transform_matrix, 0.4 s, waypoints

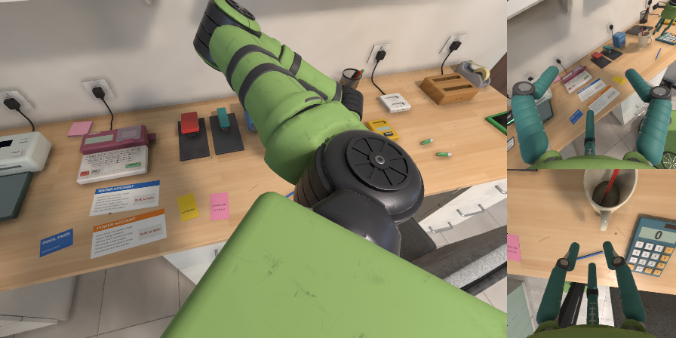R 194 -526 873, 28 -12 -95, -17 -98 8, 43. L 438 98 1130, 31 -92 -25, -93 -35 14, 102. Camera 88 -61 1417, 31 -49 -81, -85 -53 0
right matrix: 0.943 -0.171 0.284 0.194 -0.140 -0.982 -0.125 -0.526 0.301 0.078 -0.951 0.873; gripper: 0.043
left matrix: 0.213 -0.927 0.309 0.438 -0.185 -0.349 -0.918 0.098 0.959 0.138 -0.246 1.130; gripper: 0.102

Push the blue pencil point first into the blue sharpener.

right matrix: 0.995 0.072 0.065 0.174 0.074 -0.997 -0.022 -0.501 0.063 0.026 -0.998 0.817
left matrix: 0.213 -0.927 0.309 0.438 -0.185 -0.349 -0.919 0.098 0.959 0.139 -0.246 1.129
